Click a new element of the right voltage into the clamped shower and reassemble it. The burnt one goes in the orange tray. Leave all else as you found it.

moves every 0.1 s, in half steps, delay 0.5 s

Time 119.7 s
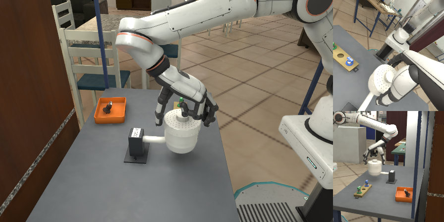C533 R514602395500600499598500519127t521493676i533641678m509641678r486557594l469556584e582515399

R502496500500402502500
R502496500500404502500
R502496500500404502500
R504496500500404502500
R504496500500404502500
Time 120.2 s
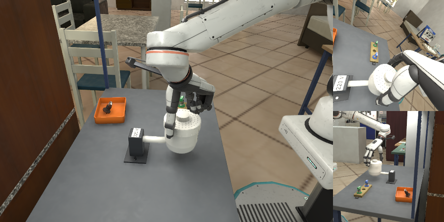C533 R514601395501600499546500589127t521493676i533641678m509641678r486557594l470556585e596504393

R504496500500404502500
R504496502498406502500
R504496502498420502500
R502496502498438502500
R500498502498448502500
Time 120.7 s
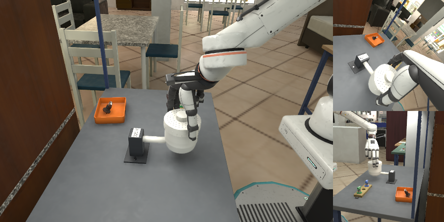C533 R514601395501600500466501594127t521493676i533641678m509641678r486557594l470556585e619491399

R500496504496456502500
R500496504496462502500
R500496502498468502500
R500498502498472502500
R502498502498472500500
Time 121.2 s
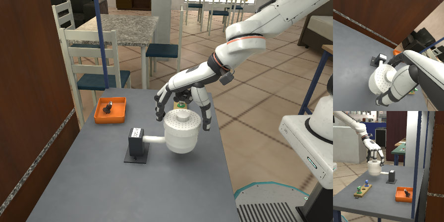C533 R515601394501600501406501533127t521493676i533641678m509641678r486557594l470556585e635487406

R502500504498472500500
R500500504498472500500
R500498502500470500500
R500498502500466500500
R502500502498464500500
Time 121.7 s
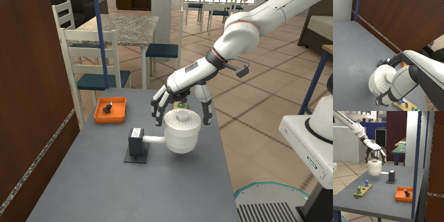C533 R515601394500600501400500498127t521493676i533641678m509641678r486557594l470556585e637487408

R502500502498460500500
R500498502498452500500
R500498502498442500500
R500500502500432500500
R502500502500422498500
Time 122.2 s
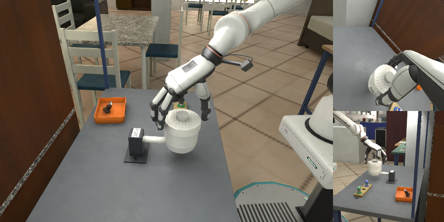C533 R515601394500600501405501469127t521493676i533641678m509641678r486557594l470556585e634487409

R502502502500412498500
R500502502500406498500
R502502502500404496500
R502502502500406494500
R502502502500420494500
